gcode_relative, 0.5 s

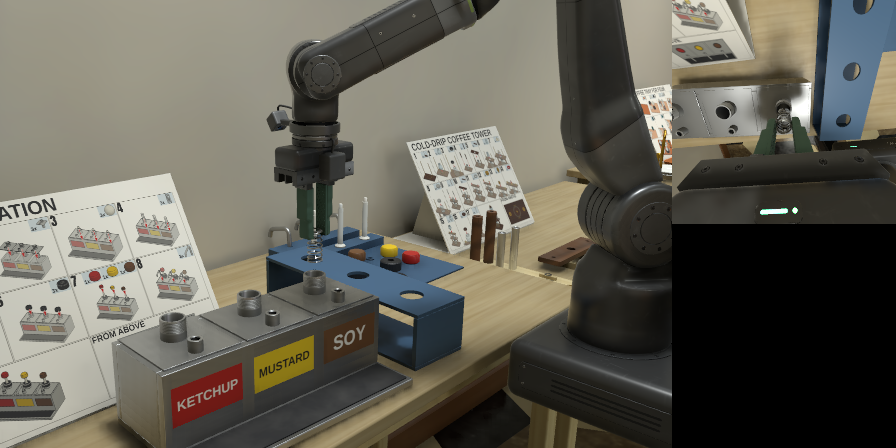R 394 299 214, 0 0 -100, -2 -100 0, 22. Base. Camera -300 997 503, 66 -70 -28, -73 -69 1

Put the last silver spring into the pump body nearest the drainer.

G91 G1 X0.2 Y0.7 Z-20.3 A0.0 B0.0 C0.0 S17.8
